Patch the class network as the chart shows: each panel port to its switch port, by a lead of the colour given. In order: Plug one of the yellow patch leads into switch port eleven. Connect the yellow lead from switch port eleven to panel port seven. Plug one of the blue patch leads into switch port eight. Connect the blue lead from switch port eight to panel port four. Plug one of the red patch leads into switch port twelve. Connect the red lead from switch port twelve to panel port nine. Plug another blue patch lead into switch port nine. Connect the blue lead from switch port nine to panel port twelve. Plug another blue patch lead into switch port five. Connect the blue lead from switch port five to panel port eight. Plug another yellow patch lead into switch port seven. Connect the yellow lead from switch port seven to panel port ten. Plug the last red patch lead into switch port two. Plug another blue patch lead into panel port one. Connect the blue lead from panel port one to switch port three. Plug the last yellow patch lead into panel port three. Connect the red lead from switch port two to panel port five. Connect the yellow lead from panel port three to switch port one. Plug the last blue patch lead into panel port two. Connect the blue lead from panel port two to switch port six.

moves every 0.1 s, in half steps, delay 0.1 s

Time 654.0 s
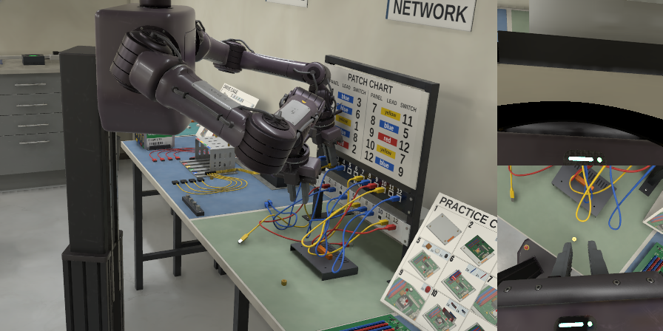C518 R539634601517593534590500457023e510569507 L572639693528595513540500409013e488561718

L523494510503498494500
L532492513502498491500
L535492515502498489500
L533492514
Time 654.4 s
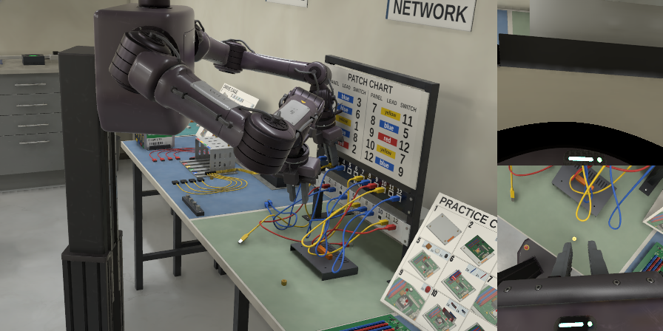C518 R538633601517593534590499457023e510569507 L574638694530595514541500409013e489561717

L527494511501500496500
L516496506499500501500
L507498504
L500500500497500503500
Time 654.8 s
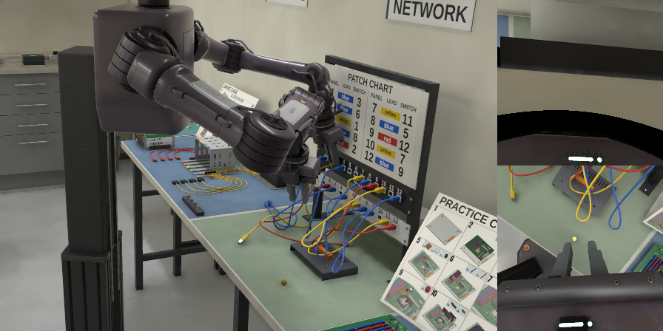C518 R539634601516593534590500457023e510569507 L574638694531594514541500409013e488561718

L494502497496500504500
hold
L496502496
hold
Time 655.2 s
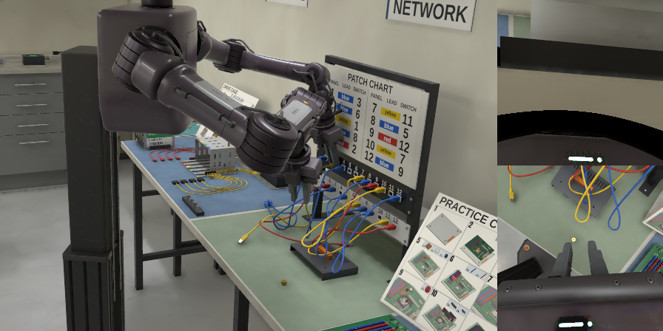C518 R539634602516593533590500457023e510569507 L574638694531594514541500409013e488561718

hold
L496502496497500506510
hold
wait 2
L496500499497500503500
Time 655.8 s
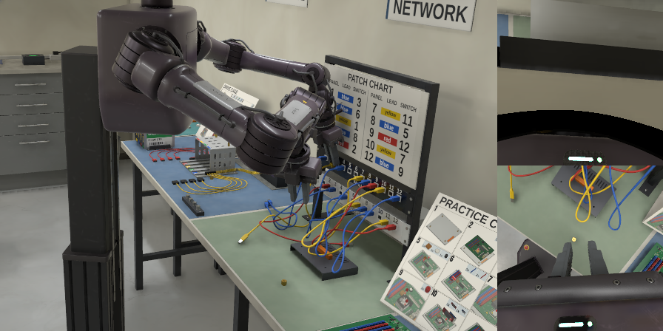C518 R539634602516593533590500457023e510569506 L574639694530594514541500409023e488561718

hold
L496494499
L487482494
L474466487
